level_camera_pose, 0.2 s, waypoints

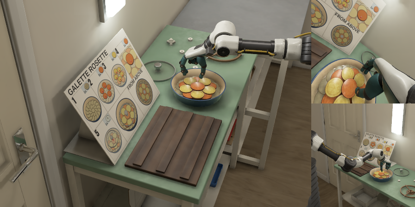R 146 953 1379, 0 100 -1, -90 0 43, 49, tips 15 15 125, 24 79 125, 6 79 125, -10 40 66, -21 39 59. Base. Camera 1033, 0 63 78, 100 0 0
R536738595500600499410500543049t500500500i500500500m500500500r500500500l500500500 B500500500

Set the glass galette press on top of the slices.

R535738597500600500414500550051t500498500
